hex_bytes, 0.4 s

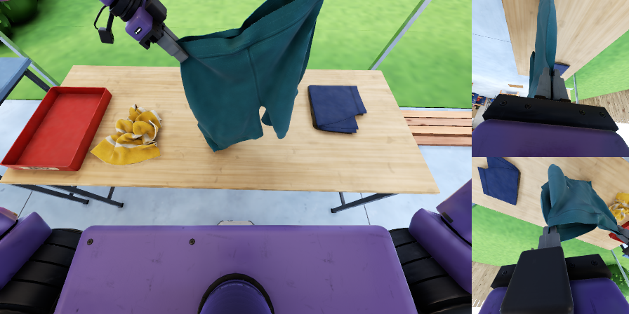R 154 132 422, 0 98 22, -85 11 -52, 2. L -139 290 436, 54 84 11, -9 -8 99, 7. Base. Head 0 64. Camera 734, 0 90 44, 100 0 0

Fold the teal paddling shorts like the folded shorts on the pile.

7CC72B92E83972F9A0FFF7B28D469E6D398189BEE9800800800800800
